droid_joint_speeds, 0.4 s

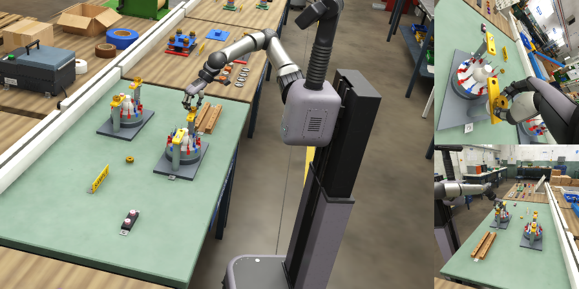R joints 157 70 26 127 -87 -46 22, 440 -179 171, -1 0 -100, 88 48 -1, 22, tips 13 22 104, 20 57 105, 5 57 105, -8 35 48. Torso joints 775. Base. Camera 602 1470 1000, -14 -85 -51, -99 10 11

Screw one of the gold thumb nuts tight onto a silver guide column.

[-0.42, -0.59, 0.49, 0.15, -0.58, -0.98, 2.64, 0.91, 0.000, 0.000, 0.000, 0.000, 0.000, 0.000, 0.000, 0.000, 0.000, 0.000, 0.002, -0.002, 0.000, 0.000, 0.000, 0.000]
